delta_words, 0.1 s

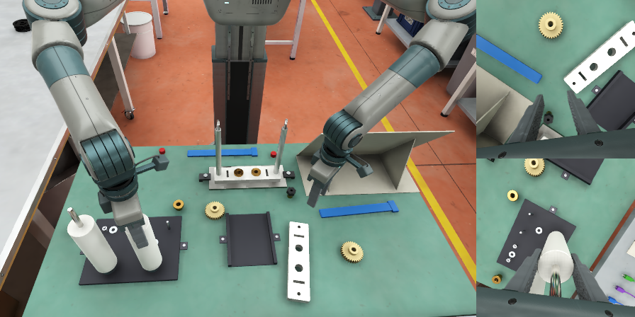R -206 642 347, 0 100 1, 40 1 -92, 55. L 255 713 506, 0 100 0, -66 0 -75, 46. Base. Camera 1602, 3 74 67, 100 -4 0

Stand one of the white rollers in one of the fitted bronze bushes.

R right 1 up 11 close 10 L right 0 tipaway 0 B500500500
